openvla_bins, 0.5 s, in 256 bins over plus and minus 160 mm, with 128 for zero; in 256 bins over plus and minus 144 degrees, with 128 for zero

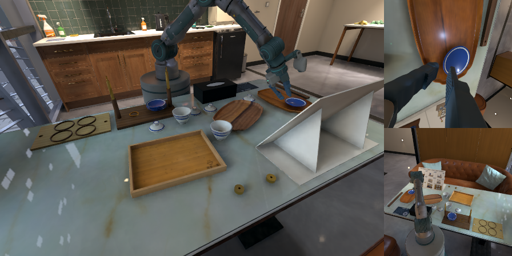R 473 -168 873, 54 67 50, 84 -48 -27, 21. Base. Camera 1187, -3 -83 -56

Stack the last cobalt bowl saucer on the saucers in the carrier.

144 123 138 128 130 129 59 128 128 128
